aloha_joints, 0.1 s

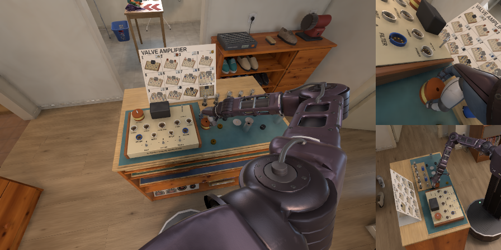R joints 57 81 -92 101 47 -24 43, 435 -382 40, 0 0 -100, 100 9 0, 48, tips 13 9 105, 20 69 105, 6 70 105, -8 34 48, -18 34 44. Torso joints 760. Base. Head -35 53. Camera 112 -46 614, 50 -34 -80, -57 -82 0
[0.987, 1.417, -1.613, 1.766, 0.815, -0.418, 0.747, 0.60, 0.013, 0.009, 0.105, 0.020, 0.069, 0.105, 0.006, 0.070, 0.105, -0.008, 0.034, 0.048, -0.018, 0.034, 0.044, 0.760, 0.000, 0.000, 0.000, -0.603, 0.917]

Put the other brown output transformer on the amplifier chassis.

[1.000, 1.431, -1.610, 1.785, 0.837, -0.432, 0.727, 0.42, 0.016, 0.052, 0.090, 0.018, 0.047, 0.100, 0.005, 0.047, 0.098, -0.008, 0.034, 0.048, -0.018, 0.034, 0.044, 0.760, 0.000, 0.000, 0.000, -0.603, 0.917]
